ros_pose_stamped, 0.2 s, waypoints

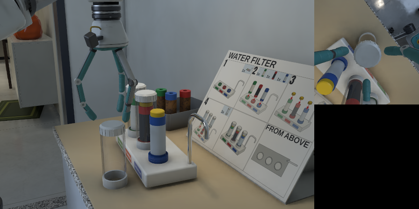R 384 -368 174, 1 0 -100, -43 90 0, 71, tips 0 -42 199, 36 21 200, -36 21 199. Base. Camera 235 -1075 409, 32 90 -29, 94 -34 -1
pose: {position: {x: 0.3838, y: -0.3676, z: 0.1744}, orientation: {x: -0.219, y: 0.976, z: -0.001, w: 0.004}}
gripper: {position: 0.0714}
thumb: {thumb_x: 0.0000, thumb_y: -0.0424, thumb_z: 0.1991}
index: {index_x: 0.0362, index_y: 0.0211, index_z: 0.1998}
middle: {middle_x: -0.0364, middle_y: 0.0210, middle_z: 0.1994}
base: {forward: 0.0000, left: 0.0000, turn_left: 0.000}

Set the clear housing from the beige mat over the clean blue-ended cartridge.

pose: {position: {x: 0.3804, y: -0.3675, z: 0.1687}, orientation: {x: -0.220, y: 0.976, z: -0.001, w: 0.001}}
gripper: {position: 0.0716}
thumb: {thumb_x: 0.0000, thumb_y: -0.0425, thumb_z: 0.1991}
index: {index_x: 0.0359, index_y: 0.0207, index_z: 0.1998}
middle: {middle_x: -0.0368, middle_y: 0.0211, middle_z: 0.1994}
base: {forward: 0.0000, left: 0.0001, turn_left: 0.000}
